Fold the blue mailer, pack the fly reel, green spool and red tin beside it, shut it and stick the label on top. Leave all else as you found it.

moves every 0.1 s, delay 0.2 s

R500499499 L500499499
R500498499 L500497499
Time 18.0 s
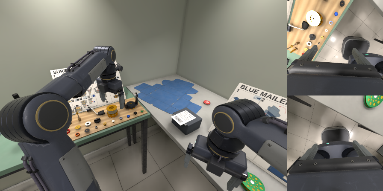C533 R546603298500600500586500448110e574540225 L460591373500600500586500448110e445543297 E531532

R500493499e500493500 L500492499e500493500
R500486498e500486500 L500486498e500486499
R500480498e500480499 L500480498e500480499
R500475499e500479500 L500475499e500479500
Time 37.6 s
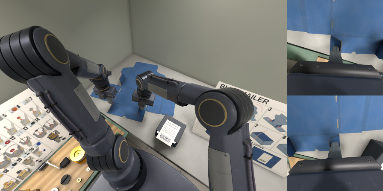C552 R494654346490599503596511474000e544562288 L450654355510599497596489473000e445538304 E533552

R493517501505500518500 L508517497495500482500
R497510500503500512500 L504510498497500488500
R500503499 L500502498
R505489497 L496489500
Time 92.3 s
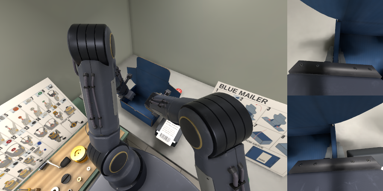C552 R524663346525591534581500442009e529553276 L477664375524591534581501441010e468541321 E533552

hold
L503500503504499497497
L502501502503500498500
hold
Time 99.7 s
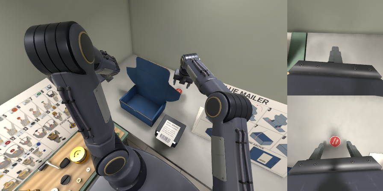C553 R557651388508598521593500464072e558578299 L433633388453575545563493578000e459535304 E533552

L490492500491481497500e504508520
L498496498488482493500e503509521
L508499497486484488500e501511523
L519501497485486482500e498513524
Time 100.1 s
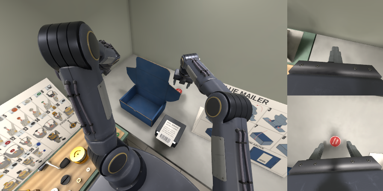C553 R557651388508598521593500464072e559578298 L426629390444579525542500591000e460537311 E533552

L529502498485489478500e495514524
L538500500485492474500e493516524
L543496503486496470500e490517523
L544491505488500467500e488518522
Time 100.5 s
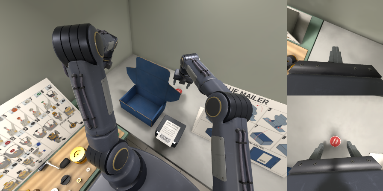C553 R557651388508598521593500464072e559578298 L433630389462593497524513596000e459542320 E533552

L541485506491503468500e487517519
L538479506494505468500
L532476506496506470500
L524476505498506474500
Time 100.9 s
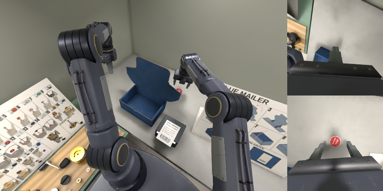C553 R557651388508597521593500464072e559578298 L449628391500598480528519594000e455549328 E533552

L517478504500506479500
L512481502501505483500
L507487500501503489500
L504493499
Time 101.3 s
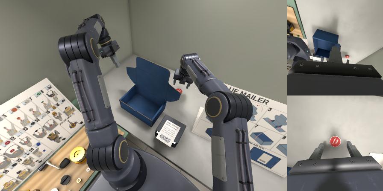C553 R557651387508598521593500464072e559578298 L461617395539588474544507590000e450554333 E533552

L502497499500500498500
L501499499
L500500499500500500500
L500499498
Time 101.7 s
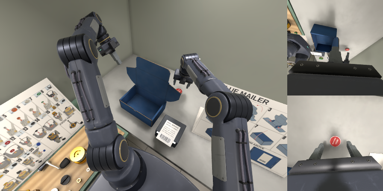C553 R557651387508598521593500464072e559578298 L463613395548584473547502588000e448555333 E533552

R501506499500500500492 L500499498
R500519499501499500500
R500528499
R500529499
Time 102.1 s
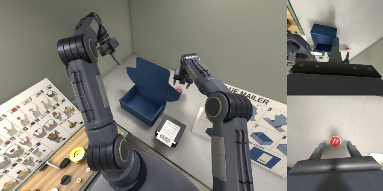C553 R557652388508598521593500464072e559578299 L463614395548584473547502588000e448555333 E533552

R500523499
R500517498
R500509498500500500479
hold
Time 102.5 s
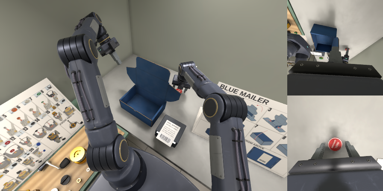C553 R557663388508597521594500465064e559582300 L463614395548584473547502588000e448555333 E533552

R501500499
hold
R500494499 L502504500
R500485499500500500496 L504512504501500500500
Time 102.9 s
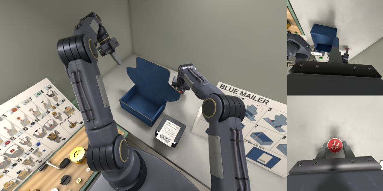C553 R557666388508597521594500465046e559584301 L463614395548584473547502588000e448555333 E533552

R500470497 L506518507
R500455492 L506519508
R499444485499501501500 L504515506501499501500
R498441477
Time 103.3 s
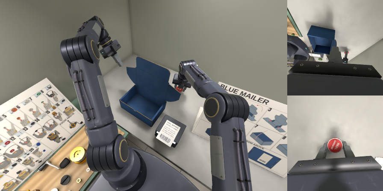C553 R558658387508597521594500465046e559581299 L465620397548584474547501588000e449557335 E533552

R498441470498502501500 L501500499
R497440466498502501500
R495444464498503501500
R492445461498503501500
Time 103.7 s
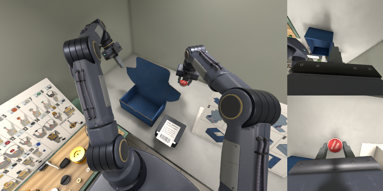C553 R557636379507598520593500463046e560565290 L466622399547584475546501589000e449559337 E533552

R488450458497503501500
R482454456497503502500
R473466456496504502500
R464480457496504502500
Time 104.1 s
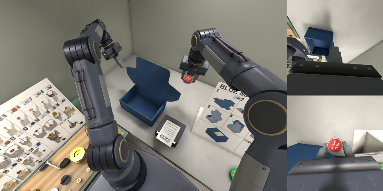C553 R553611361507598516591501459046e560549276 L466622399547584475546501589000e449559337 E533552

R454494463496504502500
R447507471496504502500
R443518482496504501500
R442525491497504501500
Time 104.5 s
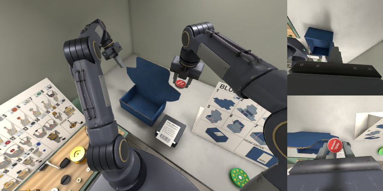C553 R539604347505599512589501455046e557541264 L466622399547585475546501589000e449559337 E533552

R441529499498504502500
R442531506498504502500
R446533511497503502500
R447535516497503502500
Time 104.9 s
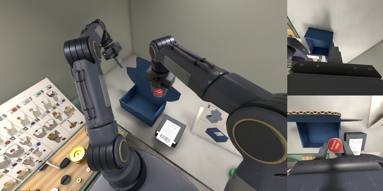C553 R515614342504600507586500449046e545543268 L466622399547585475546501589000e449559337 E533552

R451535519498504502500
R454535520498504502500
R464530517499503502500
R474522513499502502500
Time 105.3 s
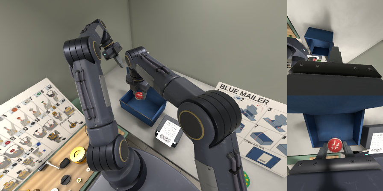C553 R492628349502600502583499445046e530557280 L466622399547585475546501589000e449559337 E533552

R486511507
R494504502
hold
hold
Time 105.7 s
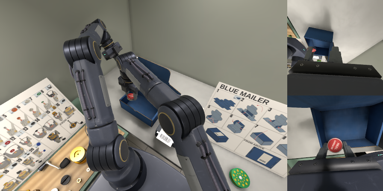C553 R481638354500600500581500442046e521571287 L466622399547585475546501589000e450559337 E533552

R501499499
R501506499
R501518499
R501528498
R501530498
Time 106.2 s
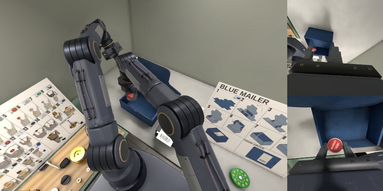C553 R480639355500600500582500442046e521572288 L466622399547585475546501589000e450559337 E533552

R501533498
R501537499
R501535499
R500527499
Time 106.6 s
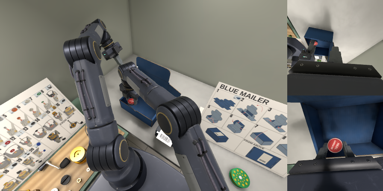C553 R480652354500600500582500442046e521575289 L466622399547585475546501589000e450559337 E533552

R500516499
R500509498
R501504499500500500510
R501502499500500500509
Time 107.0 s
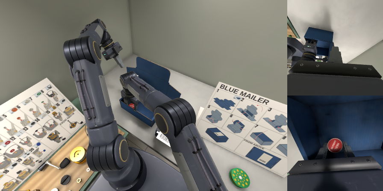C553 R480665355500600500582500442046e520580292 L466622399547585475546501589000e450559337 E533552

R501501499
hold
R500489498 L500499498
R500473498
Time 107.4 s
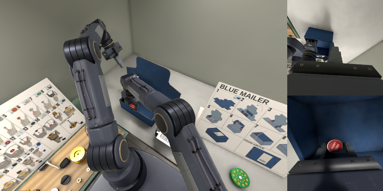C553 R481666355500600500581500442056e520580292 L466622399547585475546501589000e450559337 E533552

R500465499
R500468499
R502469497500500500540
R506461495500500500540
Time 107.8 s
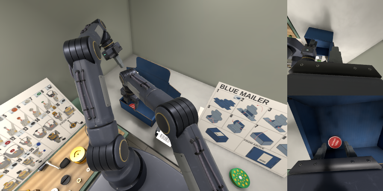C553 R480657355500600500581500442055e520576290 L466622399547585475546501589000e449559337 E533552

R515459488501500500540
R528469478501500499539
R540482469e533456476
R548492464501500499500
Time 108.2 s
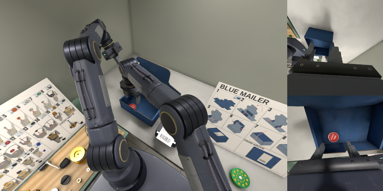C553 R483643353500600501581500442073e524568286 L466623399547584475546501589000e450559337 E533552

R552497460
R552499459501500499500
R553500458501500498500
R553500458
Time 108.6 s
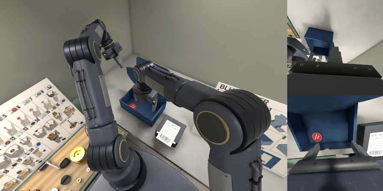C553 R502638339501600502582501442098e538549274 L466623399547584475546501589000e449559337 E533552

R553501458501500499500
R554502458501500499500
R552503458501500498500
R551504458
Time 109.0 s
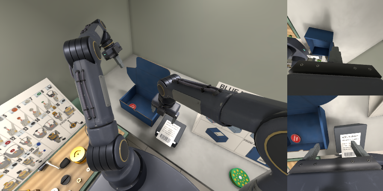C553 R524638322502600505582501442098e553538259 L466623399547584475546501589000e449559337 E533552

R552505458501500499500
R551505459501500499500
R552506458501500498500
R551507459501500498500
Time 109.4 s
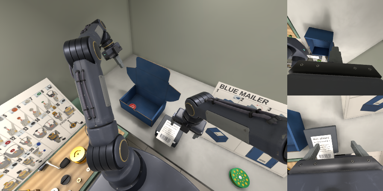C553 R543640307504600506582501442098e565533243 L466623399547584475546501589000e449559337 E533552

R553509458501500498500
R552510459
R552510460501500499500
R553510461501500498500
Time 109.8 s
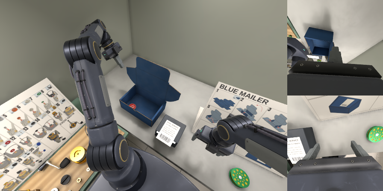C553 R568643288505599509582500442098e574533225 L466623399547584475546501589000e449559338 E533552

R552511462501500498500
R551511463501500498500
R543509469
R532506478
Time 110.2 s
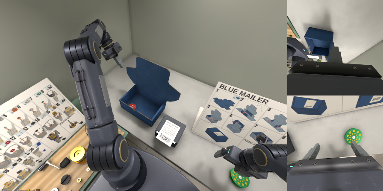C552 R587647274507599510582500443098e578534211 L466623399547584475546501589000e449559338 E533552

R519503488500500499500
hold
hold
hold
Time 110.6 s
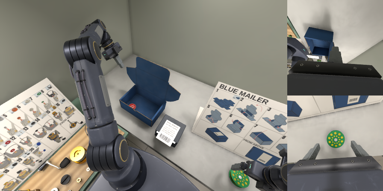C552 R603651263507599511582500443098e577535208 L466623399547585475546501589000e449559338 E533552

R500500499
R500508500500501500492
R500521503
R500529503
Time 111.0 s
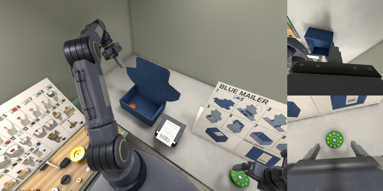C552 R604651263508599511582500443098e577535208 L466623399547585475546501589000e449559338 E533552

R500529501
R500524499501500499500
R500516499
R500509499501500500478
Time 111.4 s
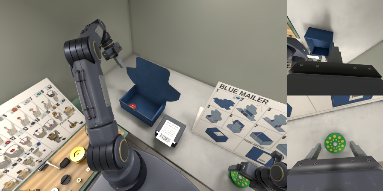C553 R604661264508599511582500442090e582535223 L466623399547585475546501589000e449559338 E533552

R500504499
hold
hold
R500495499
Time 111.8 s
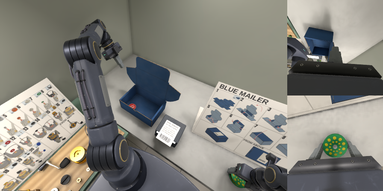C553 R604666264508599512582500442073e585536229 L466623399547585475546501589000e449559338 E533552

R500487499
R496476502
R491466507
R481465516
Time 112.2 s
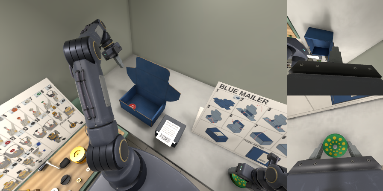C553 R604664264508599512582500442073e583536226 L465623399547585475546501589000e449559338 E533552

R469472526
R460481534
R455485539
R454488539
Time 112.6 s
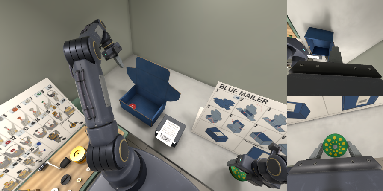C552 R596651271509599512581500442073e578534214 L466622399547585475546501589000e449559338 E533552

R453488540
R453488541
R454489541e481498537
R454489540
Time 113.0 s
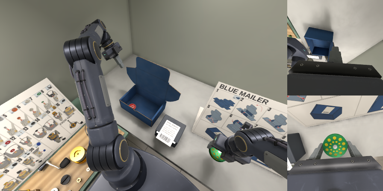C552 R577645287509599511581499442073e575533224 L466623399547585475546501589000e449559338 E533552

R454490540
R453490540
R453491540
R453492540
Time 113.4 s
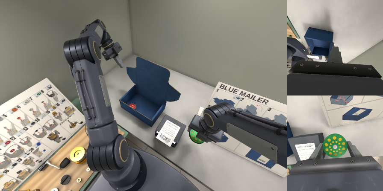C553 R557641305509599511581499442073e567533239 L466623399547585475546501589000e449559338 E533552

R453494539
R452495539
R452495539
R453497539
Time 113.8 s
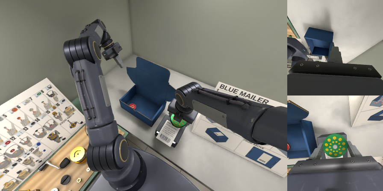C553 R537638322509599511581499442073e556536254 L466623399547585475546501589000e449559337 E533552

R453499540
R454500540
R453501541
R454502541
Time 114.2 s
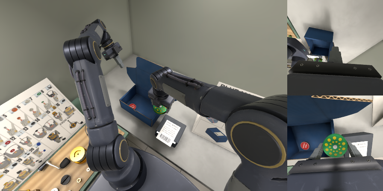C553 R519637336509599511581499442073e542544268 L466623399547585475546501589000e449559337 E533552

R457503540
R466502533
R475501524
R485500514
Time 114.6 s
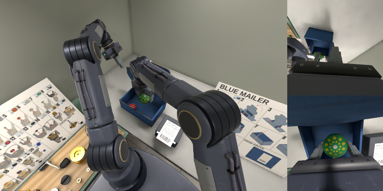C553 R498638355509599511581499442073e529560282 L466623399547585475546501589000e449559337 E533552

hold
hold
hold
hold
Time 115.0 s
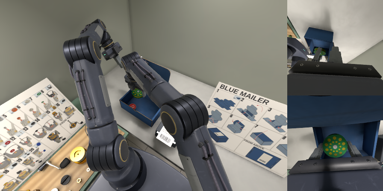C553 R490639363509599512581500442073e523570287 L466623399547585475546501589000e450559337 E533552

R503511502
R505524505
R506531506
R505531505
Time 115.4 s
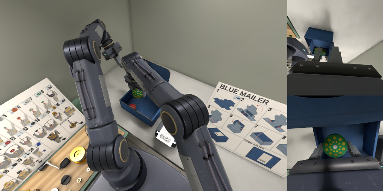C553 R491640363508599512581500442073e523570288 L466623399547585475546501589000e449559337 E533552

R505534504
R504537503
R503532502
R501521500
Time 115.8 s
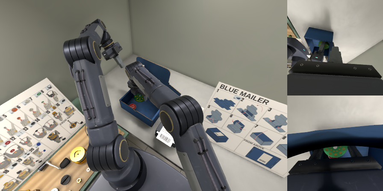C553 R493654366508599512581500442073e523576291 L466623399547585475546501589000e449559337 E533552

R500512499
R500506498500500500510
R501502499500500500508
hold
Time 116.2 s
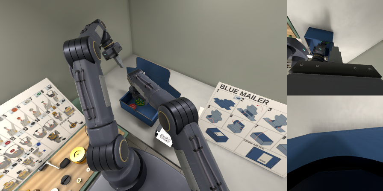C553 R493665366508599512581500442073e522581293 L466623399547585475546501589000e449559337 E533552

hold
R500496499
R500482498
R499469498
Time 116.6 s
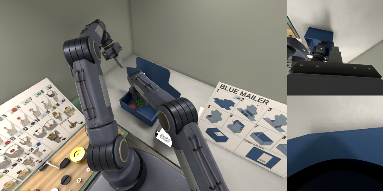C553 R493666367508599512581500442081e522581294 L466623399547585475546501589000e449559337 E533552

R497468494
R495473490
R492468483
R492460477500499500521
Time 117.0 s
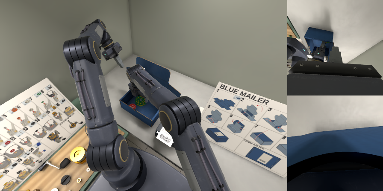C553 R493656366508599512581500442081e523577292 L466623399547585475546501589000e449559337 E533552

R502460471500496500500
R517468468499493500500
R534479467499490500500
R547485464499487500500
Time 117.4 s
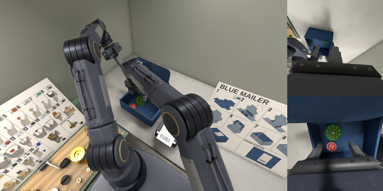C553 R491642357508599512583500444090e524564284 L466623399547584475546501589000e450559337 E533552

R553489463499486500500
R553490463499486499500
R553492464499486499500
R552493465499486499500
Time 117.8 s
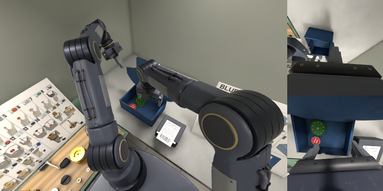C553 R508635344506599512591500459102e540547272 L466623399547584475546501589000e449559337 E533552

R554494465499486499500
R555494464499485499500
R555495464499485499500
R555495465499485499500
